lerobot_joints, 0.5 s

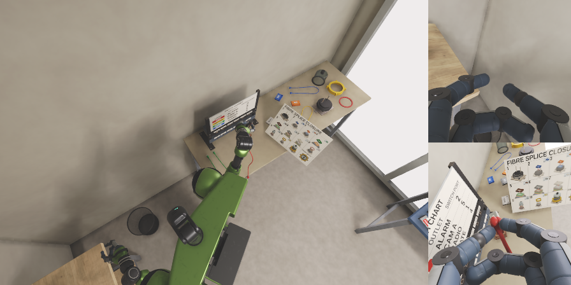R joints 101 18 139 37 -95 113, 46 -728 1296, -17 -74 -65, -91 37 -19, 0, tips 0 -14 147, 12 8 143, -12 -22 97. L joints 17 -18 144 58 -63 74, 508 240 1205, 92 10 -39, 22 -94 27, 0, tips 0 13 145, 12 -21 147, -12 21 97. Torso joints 728. Base. Camera -102 15 2552, 22 -39 -89, -91 -40 -5
{"right_j1.pos": 101.2, "right_j2.pos": 18.5, "right_j3.pos": 139.1, "right_j4.pos": 37.4, "right_j5.pos": -94.5, "right_j6.pos": 113.0, "right_grip.pos": 0, "right_thumb_x.pos": 0.0, "right_thumb_y.pos": -13.8, "right_thumb_z.pos": 147.1, "right_index_x.pos": 11.5, "right_index_y.pos": 8.3, "right_index_z.pos": 142.9, "right_middle_x.pos": -11.5, "right_middle_y.pos": -21.8, "right_middle_z.pos": 97.5, "left_j1.pos": 17.2, "left_j2.pos": -18.3, "left_j3.pos": 144.3, "left_j4.pos": 57.5, "left_j5.pos": -63.1, "left_j6.pos": 74.3, "left_grip.pos": 0, "left_thumb_x.pos": 0.0, "left_thumb_y.pos": 12.9, "left_thumb_z.pos": 145.3, "left_index_x.pos": 11.5, "left_index_y.pos": -21.2, "left_index_z.pos": 146.6, "left_middle_x.pos": -11.5, "left_middle_y.pos": 21.5, "left_middle_z.pos": 97.2, "t1.pos": 727.8, "forward.pos": 0.0, "left.pos": 0.0, "turn_left.pos": 0.0}

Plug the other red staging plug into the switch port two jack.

{"right_j1.pos": 102.2, "right_j2.pos": 31.6, "right_j3.pos": 137.3, "right_j4.pos": 45.5, "right_j5.pos": -90.0, "right_j6.pos": 125.3, "right_grip.pos": 0, "right_thumb_x.pos": 0.0, "right_thumb_y.pos": 0.3, "right_thumb_z.pos": 141.7, "right_index_x.pos": 11.5, "right_index_y.pos": -13.8, "right_index_z.pos": 129.7, "right_middle_x.pos": -11.5, "right_middle_y.pos": -22.0, "right_middle_z.pos": 96.8, "left_j1.pos": 17.2, "left_j2.pos": -18.3, "left_j3.pos": 144.3, "left_j4.pos": 57.5, "left_j5.pos": -63.1, "left_j6.pos": 74.3, "left_grip.pos": 0, "left_thumb_x.pos": 0.0, "left_thumb_y.pos": 12.6, "left_thumb_z.pos": 145.3, "left_index_x.pos": 11.5, "left_index_y.pos": -21.6, "left_index_z.pos": 147.3, "left_middle_x.pos": -11.5, "left_middle_y.pos": 21.6, "left_middle_z.pos": 97.0, "t1.pos": 727.8, "forward.pos": 0.0, "left.pos": 0.0, "turn_left.pos": 0.0}
